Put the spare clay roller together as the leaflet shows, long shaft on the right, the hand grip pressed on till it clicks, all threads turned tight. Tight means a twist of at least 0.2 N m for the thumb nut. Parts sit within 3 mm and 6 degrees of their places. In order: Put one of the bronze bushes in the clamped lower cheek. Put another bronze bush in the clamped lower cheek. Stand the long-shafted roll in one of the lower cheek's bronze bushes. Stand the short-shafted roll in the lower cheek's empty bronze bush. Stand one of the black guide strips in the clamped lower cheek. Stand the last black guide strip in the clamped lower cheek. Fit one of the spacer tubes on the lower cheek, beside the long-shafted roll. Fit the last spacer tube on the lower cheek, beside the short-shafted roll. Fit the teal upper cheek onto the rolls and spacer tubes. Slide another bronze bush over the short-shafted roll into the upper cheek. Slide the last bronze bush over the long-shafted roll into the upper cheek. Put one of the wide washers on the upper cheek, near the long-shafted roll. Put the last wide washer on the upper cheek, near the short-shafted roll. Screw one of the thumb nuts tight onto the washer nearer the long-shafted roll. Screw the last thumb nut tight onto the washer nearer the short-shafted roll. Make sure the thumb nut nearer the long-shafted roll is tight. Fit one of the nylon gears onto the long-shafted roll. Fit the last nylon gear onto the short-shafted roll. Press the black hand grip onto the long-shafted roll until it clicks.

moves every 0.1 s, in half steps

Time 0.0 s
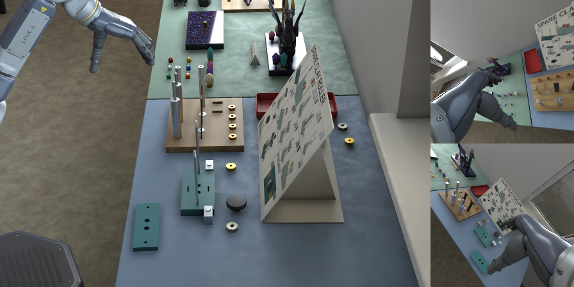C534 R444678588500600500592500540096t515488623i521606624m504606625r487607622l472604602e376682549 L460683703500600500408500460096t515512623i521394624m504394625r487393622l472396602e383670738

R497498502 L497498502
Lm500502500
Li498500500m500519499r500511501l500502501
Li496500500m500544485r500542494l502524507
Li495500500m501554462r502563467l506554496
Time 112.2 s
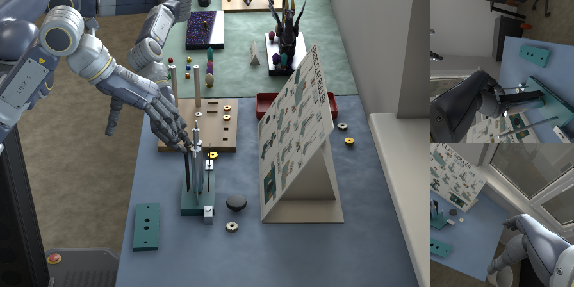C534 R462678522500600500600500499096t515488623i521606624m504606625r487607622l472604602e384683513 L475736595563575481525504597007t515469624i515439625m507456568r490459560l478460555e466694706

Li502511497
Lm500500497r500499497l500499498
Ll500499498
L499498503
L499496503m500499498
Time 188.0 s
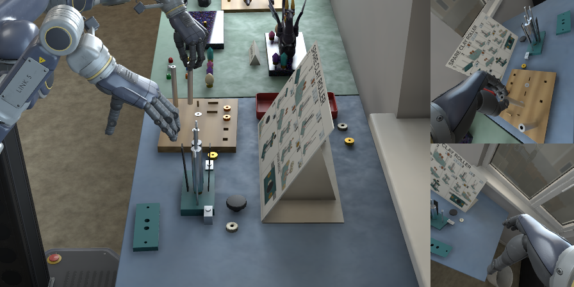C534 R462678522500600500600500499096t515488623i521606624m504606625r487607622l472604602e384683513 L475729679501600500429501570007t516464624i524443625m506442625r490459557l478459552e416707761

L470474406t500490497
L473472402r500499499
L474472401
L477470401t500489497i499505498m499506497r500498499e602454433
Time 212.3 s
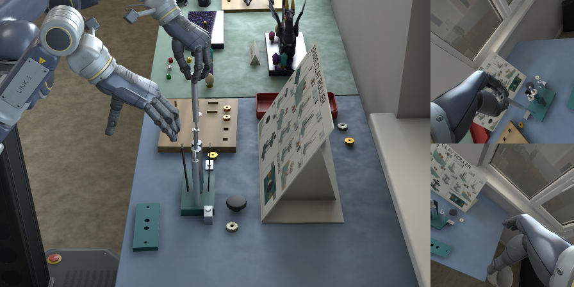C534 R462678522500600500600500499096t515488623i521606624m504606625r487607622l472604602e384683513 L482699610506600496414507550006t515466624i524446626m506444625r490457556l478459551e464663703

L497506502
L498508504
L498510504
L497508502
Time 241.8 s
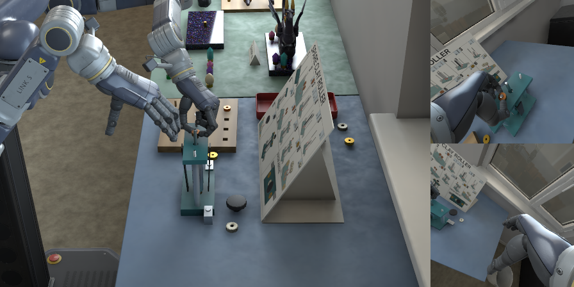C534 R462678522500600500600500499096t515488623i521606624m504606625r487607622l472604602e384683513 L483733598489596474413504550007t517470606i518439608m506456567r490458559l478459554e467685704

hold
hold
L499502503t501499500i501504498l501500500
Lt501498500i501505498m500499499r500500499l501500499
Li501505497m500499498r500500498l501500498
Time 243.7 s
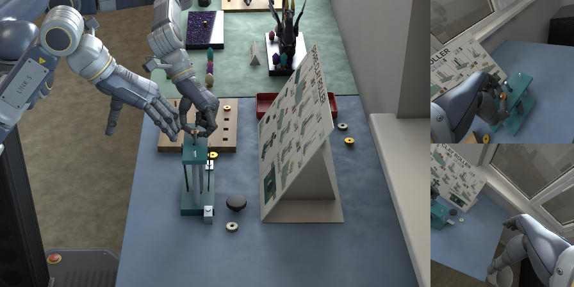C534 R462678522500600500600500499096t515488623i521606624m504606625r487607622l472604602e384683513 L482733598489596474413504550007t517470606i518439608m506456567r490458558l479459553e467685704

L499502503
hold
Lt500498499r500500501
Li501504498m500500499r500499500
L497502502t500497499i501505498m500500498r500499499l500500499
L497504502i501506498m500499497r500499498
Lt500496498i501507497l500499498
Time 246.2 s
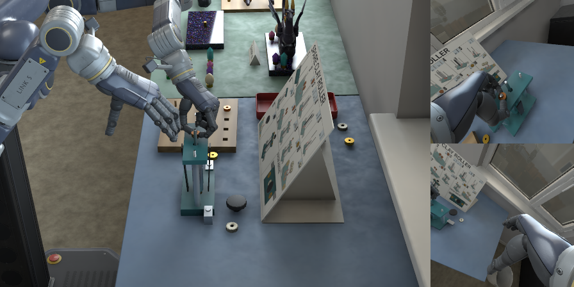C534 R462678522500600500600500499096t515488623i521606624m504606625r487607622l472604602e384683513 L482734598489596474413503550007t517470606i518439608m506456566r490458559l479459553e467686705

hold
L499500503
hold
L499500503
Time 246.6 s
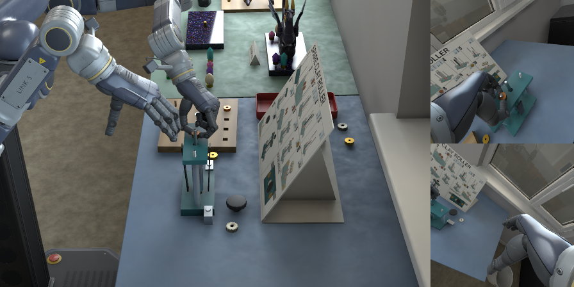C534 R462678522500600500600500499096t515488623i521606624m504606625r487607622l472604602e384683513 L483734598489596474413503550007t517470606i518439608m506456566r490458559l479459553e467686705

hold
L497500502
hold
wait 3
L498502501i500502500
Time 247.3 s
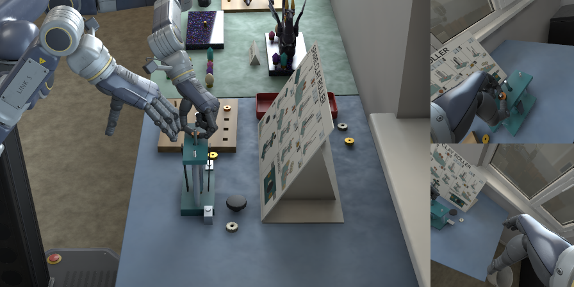C534 R462678522500600500600500499096t515488623i521606624m504606625r487607622l472604602e384683513 L483734598489596474413503550007t517470606i518439608m506456566r490458559l479459553e467686705

L498504501t500499500i500501500
Lt500502500i500499500
L498500504t500503500i500497499
Lt500505501i500496499
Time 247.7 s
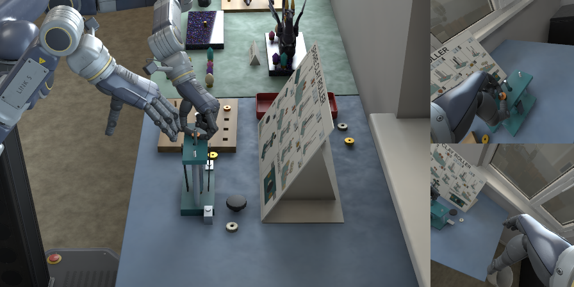C534 R462678522500600500600500499096t515488623i521606624m504606625r487607622l472604602e384683513 L483735598489596474413504550009t517471606i518437608m506456566r490458559l479459553e467687705

Lt499505501
L498500501
Lt499504500
hold
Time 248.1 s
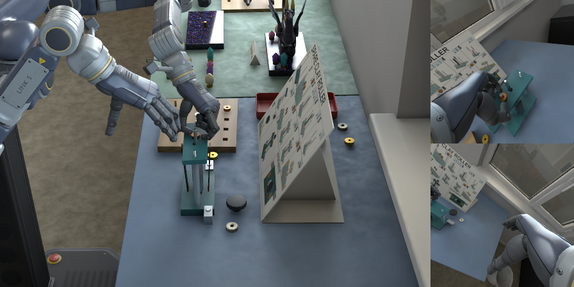C534 R462678522500600500600500499096t515488623i521606624m504606625r487607622l472604602e384683513 L483735598489596474413503550015t517475606i518434608m506456566r490458559l479459553e467687704

hold
hold
hold
L497488502e501488497
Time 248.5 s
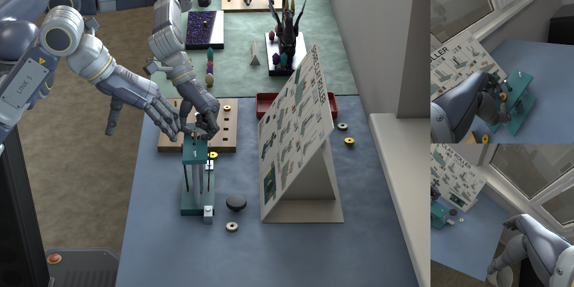C534 R462678522500600500600500499096t515488623i521606624m504606625r487607622l472604602e384683513 L483735598489596474413503550016t516476606i518434608m506456566r490458559l479459553e467687704

L499476506
L502466518t500498501i499498500m500500502r500500502l500500502
L506466536i499497500m500501505r500500503l500500503
L513476563m500500505r500500503l500500503e486488561
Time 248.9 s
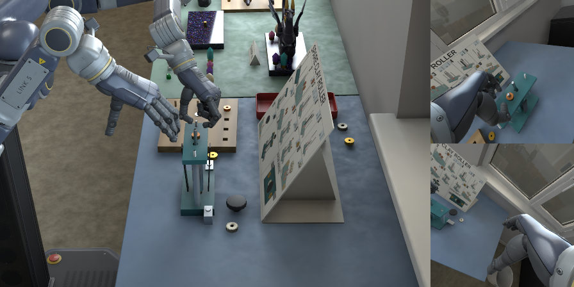C534 R462678522500600500600500499096t515488623i521606624m504606625r487607622l472604602e384683513 L484728604489596474413504550016t516475607i517432608m506457570r490459561l478459555e466683708

L519488585t501500500m500500505r500500503e478498579
L524502596l500500502e471508586
L525514598r500500502e463510586
L526522596m500500501
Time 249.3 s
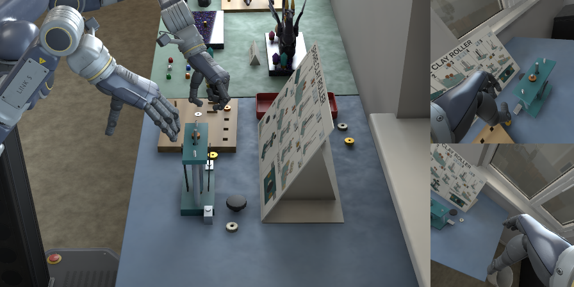C534 R462678522500600500600500499096t515488623i521606624m504606625r487607622l472604602e384683513 L490730624489596474413504550016t517475607i517431608m506456574r490459564l478459558e460684727

L525526595r500501501l500501501
L523530594503500501500r500501501e452522567
L521532592e453514557
L523534591r500500501l501501501e449520555
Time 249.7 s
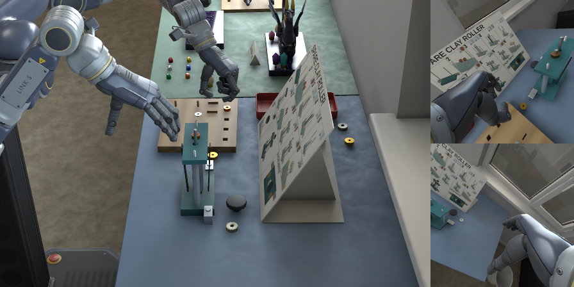C534 R462678522500600500600500499096t515488623i521606624m504606625r487607622l472604602e384683513 L495737645489596475413503550016t517475607i517431608m506456574r490460565l478460558e449688742

L521536592503500501500e449526547
L517536593e447524544
L515538594503500501500e449520539
L513538593e448522534
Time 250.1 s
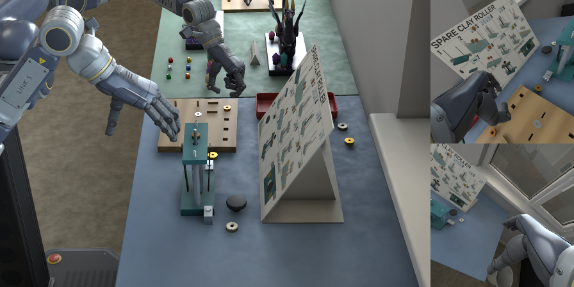C534 R462678522500600500600500499096t515488623i521606624m504606625r487607622l472604602e384683513 L500745665488597477413502550016t517475607i517431608m506456574r490459566l479461559e437694753

L510538593e448524530
L503544589503500501500
L501548582
L498554558
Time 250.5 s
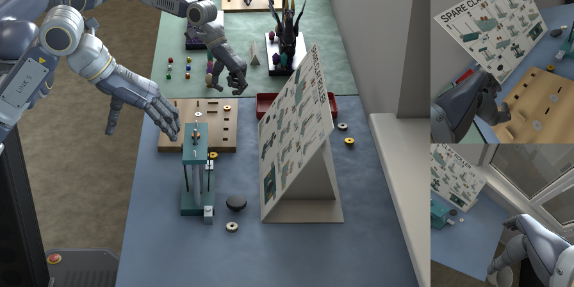C534 R462678522500600500600500499096t515488623i521606624m504606625r487607622l472604602e384683513 L501755684488597478413501549016t517475607i517431608m506456574r490459566l479461559e426700758

L496556535
L496544517e490520499
L496530505
L498514501
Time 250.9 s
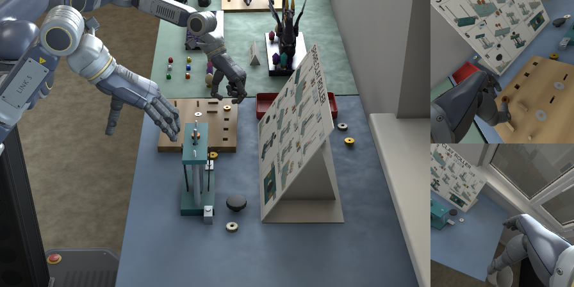C534 R462678522500600500600500499096t515488623i521606624m504606625r487607622l472604602e384683513 L500764687488597478413501550016t517475607i517431608m506456574r490459566l479461559e422706758

hold
hold
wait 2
L498506501
L498516501
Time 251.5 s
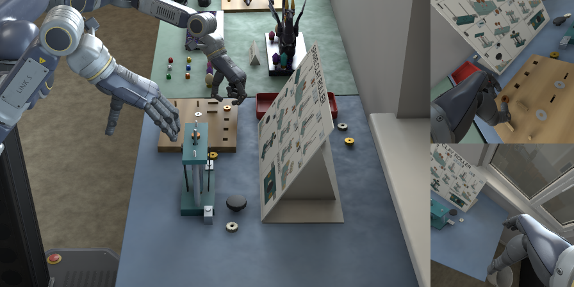C534 R462678522500600500600500499096t515488623i521606624m504606625r487607622l472604602e384683513 L500766687488597478413501550016t517475607i517431608m506456574r490459566l479461559e422706758

L498522501
L500522500t500496500i500504500
L499520498t500495500i500505500
L497514499i500505500
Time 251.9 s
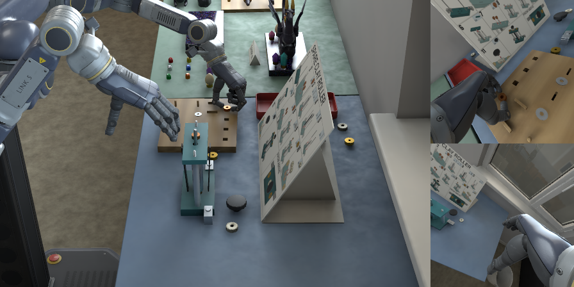C534 R462678522500600500600500499096t515488623i521606624m504606625r487607622l472604602e384683513 L500770686488597478413501550011t517471607i517435608m506456574r490459566l479461559e422709757

L498506501i500505500
Li501505500
L498502501t500498500i501505500
Lt500501500i500501499
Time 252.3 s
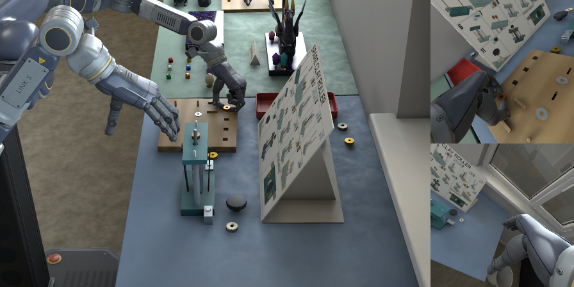C534 R462678522500600500600500499096t515488623i521606624m504606625r487607622l472604602e384683513 L501771686488597478413501550008t518471607i518439609m506456574r490459566l479461559e422710757

Lt500498499i500503498m500500498r500500498l500500499
Lt500495498i501505497m500500497r500500497l500500497
Lm500500497l501500497
L498492501t500494498i501507497m500500497r500500497
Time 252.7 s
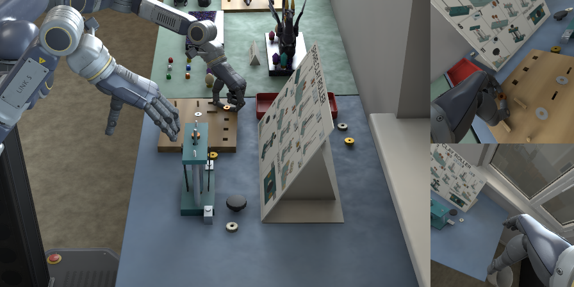C534 R462678522500600500600500499096t515488623i521606624m504606625r487607622l472604602e384683513 L500771686488597478413500550007t518469606i518439608m506456571r491459563l479461557e422710757

L498482501m500500497r500500497l501499498
L497468499t501497498i501505498m500500497l500500498e504476507
L497454495t500499499i500504499m500500497r499500497l500500498
L493438476m500500497r499499498l500499498
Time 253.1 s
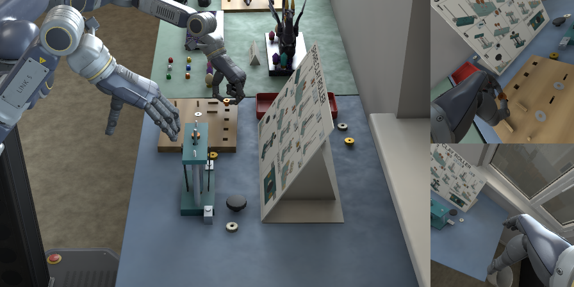C534 R462678522500600500600500499096t515488623i521606624m504606625r487607622l472604602e384683513 L500763685488597478413501549007t518469606i518438608m506456567r490460560l479461554e423705758

L486426455i501504498l500499499
L482428436e533454496
L481438423t500498499i501505498m500500501
L482448413t500499499i501504498
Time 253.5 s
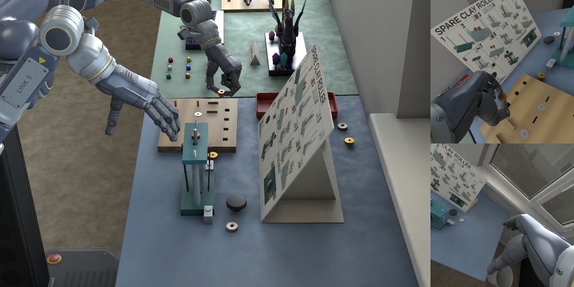C534 R462678522500600500600500499096t515488623i521606624m504606625r487607622l472604602e384683513 L497748670488597478413501550007t518469606i518439608m506456566r490459559l479460553e429696757

L483454407500502500500
L485456406500506500500e565470458
L486458408498508501500e564472451
L487458407497508499500e563474442
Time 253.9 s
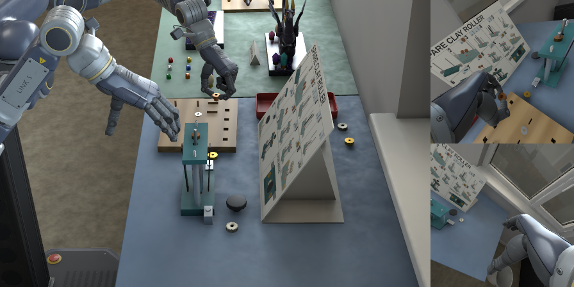C534 R462678522500600500600500499096t515488623i521606624m504606625r487607622l472604602e384683513 L494739649487597479415500553007t518469606i518439608m506456567r490459559l479460553e443690748

L489460406499510498500e561474439
L487460407500512500500
L486460405500512500500
L486460405499512498500e551478422
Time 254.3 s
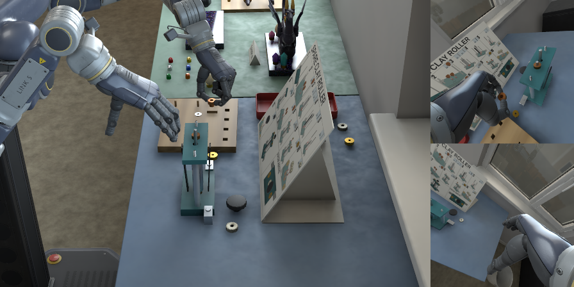C534 R462678522500600500600500499096t515488623i521606624m504606625r487607622l472604602e384683513 L491730628485597480421500561007t518469606i518439608m506456567r490459559l479460553e456685733

L485462406499512498500e542474423
L483464407499510498500e537480419
L480466407500510500500e531482417
L477468406500510500500e526480412
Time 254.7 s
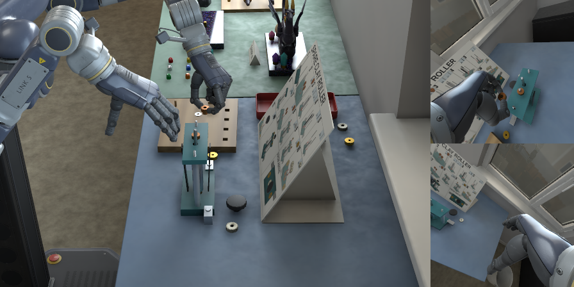C534 R462678522500600500600500499096t515488623i521606624m504606625r487607622l472604602e384683513 L487722607484597482426500567007t518469606i518439608m506456567r490459559l479460553e464680715

L475472410499508498500e519484416
L476480426497506499500e512490427
L478490448497504499500
L485504476
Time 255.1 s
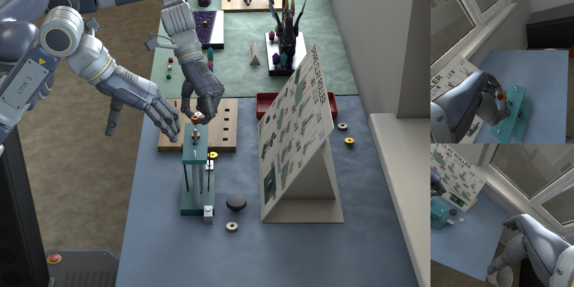C534 R462678522500600500600500499096t515488623i521606624m504606625r487607622l472604602e384683513 L482719591483597481429501570007t518469606i518439608m506456567r490459559l479460553e467677700

L494512494
L498510501500500500500
hold
hold
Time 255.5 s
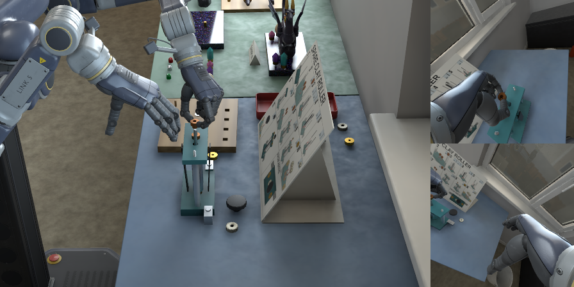C534 R462678522500600500600500499096t515488623i521606624m504606625r487607622l472604602e384683513 L482721591483597482429501570007t518469606i518439608m506456567r490459559l479460553e467678698

hold
hold
L498498504
hold
hold
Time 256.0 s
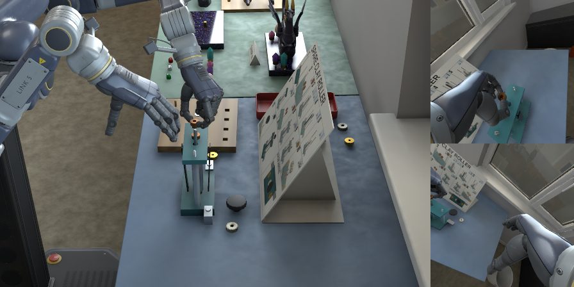C534 R462678522500600500600500499096t515488623i521606624m504606625r487607622l472604602e384683513 L482721591483597482429501570007t518469606i518439608m506456567r490459559l479460553e467678698

hold
L498502504
L499506506
L499510506
L498512504
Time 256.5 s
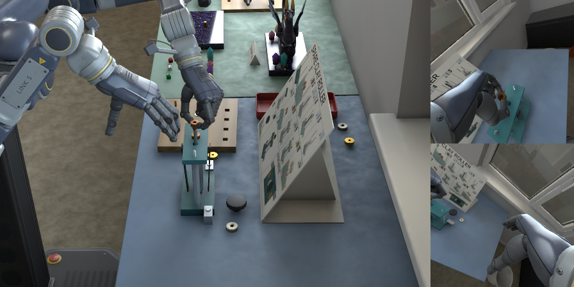C534 R462678522500600500600500499096t515488623i521606624m504606625r487607622l472604602e384683513 L482723592483597482429501570007t518469606i518439608m506456567r490459559l479460553e467679699

L497518502
L497524502
L497528502
L497530502e501510497
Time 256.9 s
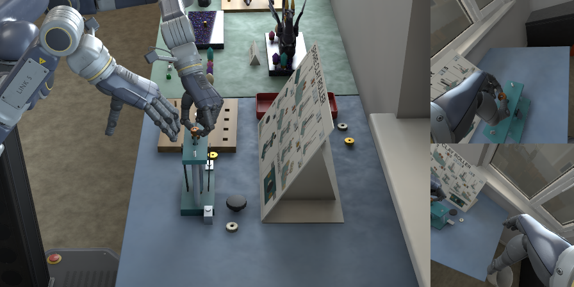C534 R462678522500600500600500499096t515488623i521606624m504606625r487607622l472604602e384683513 L482728592483597482429501570007t518469606i518439608m506456567r490459559l479460553e467682699

L497524502
L498516504
L499508503
hold
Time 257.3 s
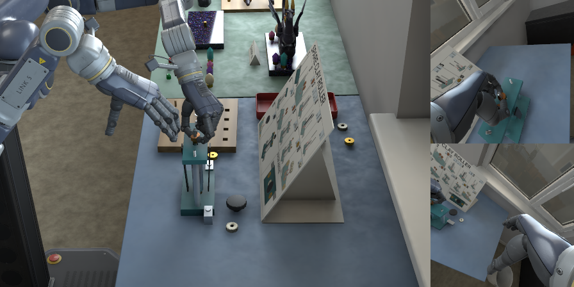C534 R462678522500600500600500499096t515488623i521606624m504606625r487607622l472604602e384683513 L482732592483597482429501570007t518469606i518439608m506456567r490459559l479460553e467684699

hold
L497498502
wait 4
L497502502t501498499
L496504500
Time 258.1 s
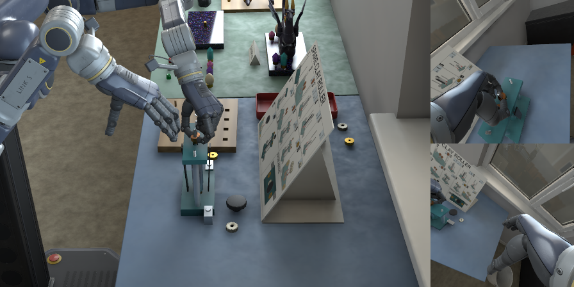C534 R462678522500600500600500499096t515488623i521606624m504606625r487607622l472604602e384683513 L482732592483597482429501570007t518469606i518439608m506456567r490459559l479460553e467684699

L498504501
L498502501
L498502501
L497502502
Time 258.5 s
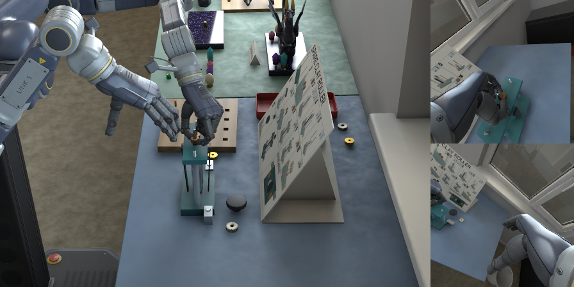C534 R462678522500600500600500499096t515488623i521606624m504606625r487607622l472604602e384683513 L482733591483597482429501570007t519469606i518439608m506456567r490459559l479460553e467684699

hold
hold
hold
L499498503t500498499i500505498m500500499
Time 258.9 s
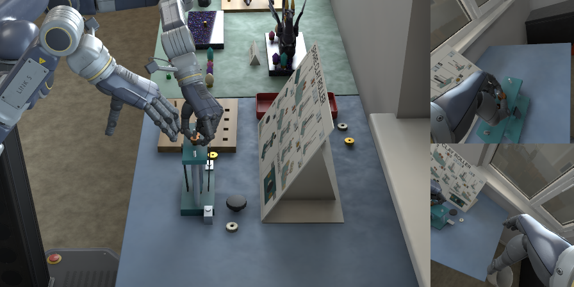C534 R462678522500600500600500499096t515488623i521606624m504606625r487607622l472604602e384683513 L482733592483597482429501570007t519469606i518438608m506456567r490459559l479460553e467684699

L499496503t500497499i500506498m500499498r500499499l500499499
Lr500499498
Lt500499499i501504498r500499499
Lm500500501
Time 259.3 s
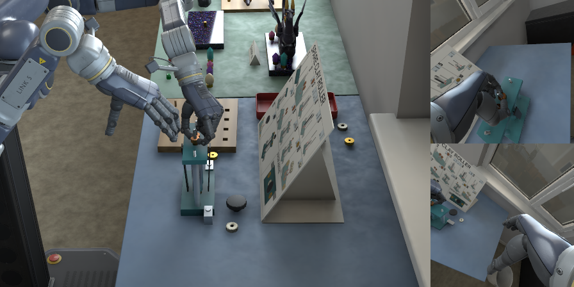C534 R462678522500600500600500499096t515488623i521606624m504606625r487607622l472604602e384683513 L482733592483597482429501570007t519469607i518439608m506455565r490458558l478459552e467684699

Lr500500501l501501501
L499500503
hold
L497500502
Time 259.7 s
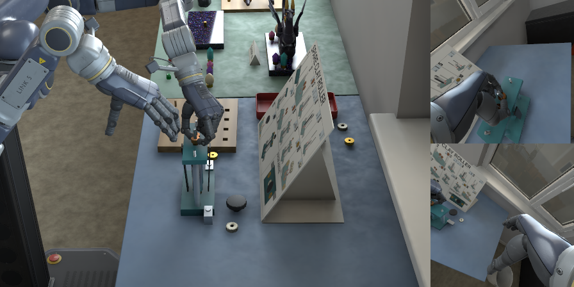C534 R462678522500600500600500499096t515488623i521606624m504606625r487607622l472604602e384683513 L482733592483597482429501570007t519469606i518439608m506455566r490458559l479460553e467684699

hold
hold
hold
L498500501
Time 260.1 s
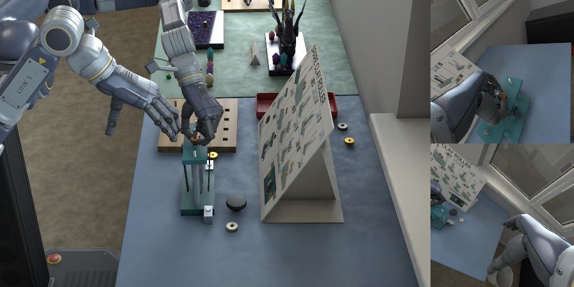C534 R462678522500600500600500499096t515488623i521606624m504606625r487607622l472604602e384683513 L482733592483597482429501570007t519469606i518439608m506455566r490458559l479460553e467684699

hold
hold
hold
L497500502
L497502502
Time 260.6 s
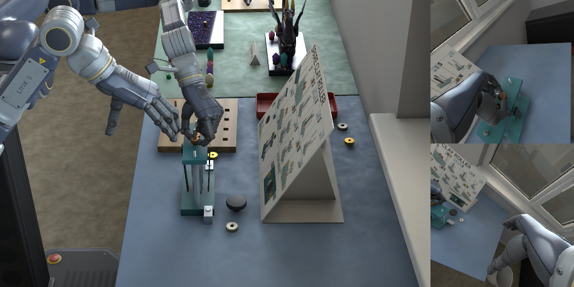C534 R462678522500600500600500499096t515488623i521606624m504606625r487607622l472604602e384683513 L482734592483597482429501570007t519469606i518439608m506455566r490458559l479460553e467685699

hold
hold
hold
L499502503i500502499
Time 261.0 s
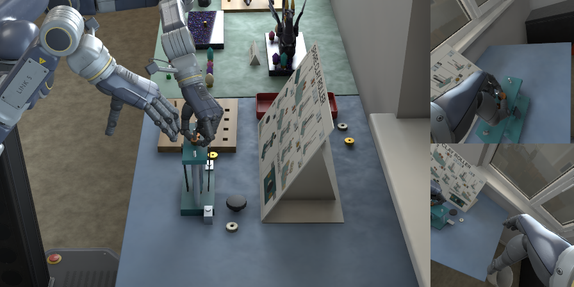C534 R462678522500600500600500499096t515488623i521606624m504606625r487607622l472604602e384683513 L482734592483597482429501570007t519469606i518439608m506455566r490458559l479460553e467685699

L499506503t501500500i500501500
L498506504t500502500i500499500
L497502502t500503500i500497500
Lt499504500i500496499
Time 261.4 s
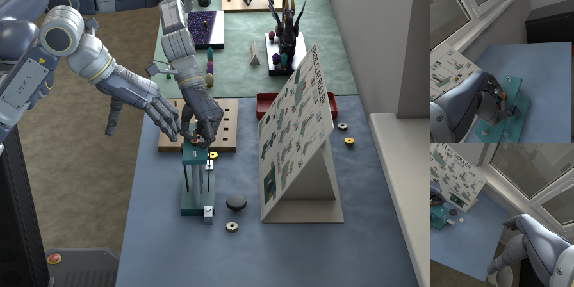C534 R462678522500600500600500499096t515488623i521606624m504606625r487607622l472604602e384683513 L482735592483597482429501570011t519471606i518436608m506455566r490458559l479460553e467686699

Lt499505501i499494499m500500502r500500502l500500502
Lt498505501i499496500m500501505l500501504
Lt498504500m500501505l500501504
Lm500501505r500500502l500501504
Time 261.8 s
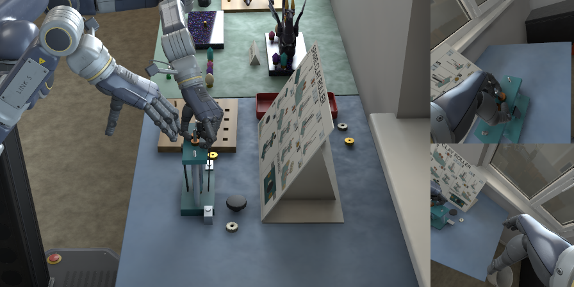C534 R462678522500600500600500499096t515488623i521606624m504606625r487607622l472604602e384683513 L482735592483597482429501570017t517476606i517432608m506456571r490458561l478461557e467685699

Ll500500502
L499492503t499501500m500500502r500500502l501500502
L499482503t499500500i500502499r500502504
L502468508t500496499i501504498m500500499r500501502l501500499
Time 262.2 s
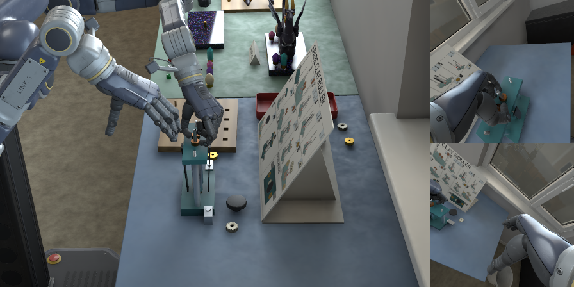C534 R462678522500600500600500499096t515488623i521606624m504606625r487607622l472604602e384683513 L482733592483597482429501570017t516477606i517433607m506457573r490459565l479461560e467685699

L507460519501500497500t501494499i501505498m500500497r500500498e498474513
L515464540502500496500t501496499e496476528
L524478565504500495500t500500501i499499500m499500500r500500499e492488552
L528494584506500494500t500503501i499495502m500500503r500500502l500500501e486496569
